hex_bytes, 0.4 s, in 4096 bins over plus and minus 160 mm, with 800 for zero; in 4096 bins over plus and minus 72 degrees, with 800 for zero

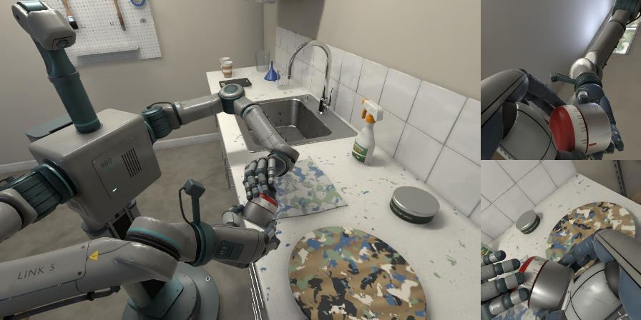R 4 380 327, 22 42 88, 87 32 -38, 55, tips 17 14 122, 21 84 123, 4 83 123, -12 76 120, -28 78 107. L 21 367 363, 0 19 -98, 60 79 16, 54, tips 16 -12 123, 21 -81 123, 4 -82 124, -12 -72 120, -28 -74 108. Camera 577, -4 58 81, 100 7 0

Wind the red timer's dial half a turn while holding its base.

80080080080080080092B7EB7F58008008008008008008008008008008008008007EF821805A117FDA9293F7EE7D57DC80181D7F4800800800800800800800800800
